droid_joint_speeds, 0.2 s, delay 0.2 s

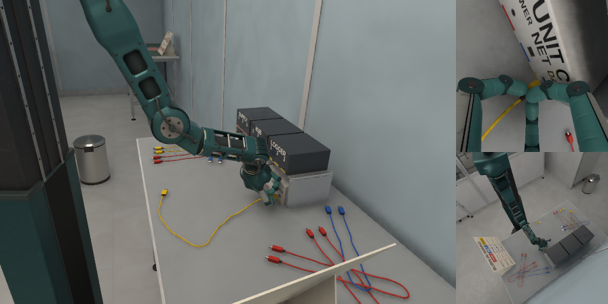R joints -18 16 57 37 -67 31, 512 210 26, 56 22 -80, 70 -64 31, 7, tips 0 -15 137, 0 0 132, -17 10 136. Torso joints 845. Base. Camera 312 -667 596, 5 90 -42, 100 -4 3

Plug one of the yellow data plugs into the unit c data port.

[0.00, 0.05, -0.07, 0.00, 0.01, -0.01, 1.00, 0.000, 0.007, 0.000, -0.014, -0.007, -0.005, 0.010, -0.005, -0.005, 0.000, 0.000, 0.000, 0.00]
